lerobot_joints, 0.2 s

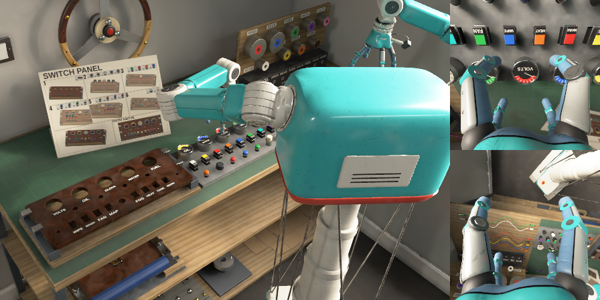R joints 84 50 -52 112 102 -107 -9, 387 -159 366, 0 0 -100, 0 100 0, 126, tips 0 -73 123, 72 0 123, 0 72 123, -72 0 123. L joints 43 55 -49 97 68 -89 34, 453 318 95, -1 0 -100, -99 17 1, 100, tips 0 58 124, 56 0 124, 0 -56 124, -56 0 124. Torso joints 569. Base. Camera -996 509 1111, 78 -11 -62, -9 -99 6
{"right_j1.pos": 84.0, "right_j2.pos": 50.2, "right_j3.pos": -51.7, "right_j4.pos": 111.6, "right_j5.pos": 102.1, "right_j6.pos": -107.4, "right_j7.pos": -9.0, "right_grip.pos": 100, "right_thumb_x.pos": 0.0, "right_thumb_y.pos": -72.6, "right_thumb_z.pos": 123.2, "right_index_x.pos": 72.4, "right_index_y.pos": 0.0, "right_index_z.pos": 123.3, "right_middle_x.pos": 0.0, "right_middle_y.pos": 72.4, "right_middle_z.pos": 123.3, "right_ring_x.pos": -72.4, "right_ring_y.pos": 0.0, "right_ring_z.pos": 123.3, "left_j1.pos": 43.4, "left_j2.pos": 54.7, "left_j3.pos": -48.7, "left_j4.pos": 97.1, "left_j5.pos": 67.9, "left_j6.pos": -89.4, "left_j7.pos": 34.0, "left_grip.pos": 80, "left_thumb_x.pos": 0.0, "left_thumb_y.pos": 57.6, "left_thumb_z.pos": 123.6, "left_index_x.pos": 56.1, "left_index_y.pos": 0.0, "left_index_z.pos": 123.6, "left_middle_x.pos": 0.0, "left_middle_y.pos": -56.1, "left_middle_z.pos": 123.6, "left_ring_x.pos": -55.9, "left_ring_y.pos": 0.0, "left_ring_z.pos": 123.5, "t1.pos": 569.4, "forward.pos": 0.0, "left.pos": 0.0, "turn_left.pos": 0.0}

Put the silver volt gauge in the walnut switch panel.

{"right_j1.pos": 84.0, "right_j2.pos": 50.2, "right_j3.pos": -51.7, "right_j4.pos": 111.6, "right_j5.pos": 102.1, "right_j6.pos": -107.4, "right_j7.pos": -9.0, "right_grip.pos": 100, "right_thumb_x.pos": 0.0, "right_thumb_y.pos": -72.5, "right_thumb_z.pos": 123.2, "right_index_x.pos": 72.3, "right_index_y.pos": 0.0, "right_index_z.pos": 123.3, "right_middle_x.pos": 0.0, "right_middle_y.pos": 72.3, "right_middle_z.pos": 123.3, "right_ring_x.pos": -72.3, "right_ring_y.pos": 0.0, "right_ring_z.pos": 123.3, "left_j1.pos": 42.2, "left_j2.pos": 54.0, "left_j3.pos": -49.4, "left_j4.pos": 95.9, "left_j5.pos": 66.5, "left_j6.pos": -87.7, "left_j7.pos": 33.3, "left_grip.pos": 68, "left_thumb_x.pos": 0.0, "left_thumb_y.pos": 52.6, "left_thumb_z.pos": 123.6, "left_index_x.pos": 45.1, "left_index_y.pos": 0.0, "left_index_z.pos": 123.5, "left_middle_x.pos": 0.0, "left_middle_y.pos": -45.1, "left_middle_z.pos": 123.6, "left_ring_x.pos": -44.9, "left_ring_y.pos": 0.0, "left_ring_z.pos": 123.5, "t1.pos": 569.4, "forward.pos": 0.0, "left.pos": 0.0, "turn_left.pos": 0.0}
